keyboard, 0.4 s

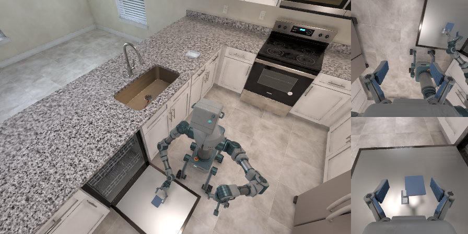R -161 1745 447, -50 58 -64, -80 -3 60, 96. L 264 1169 266, 1 100 1, -88 0 47, 96. Base. Camera 2086, 0 76 65, 100 0 0

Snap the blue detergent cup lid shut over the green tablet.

esc
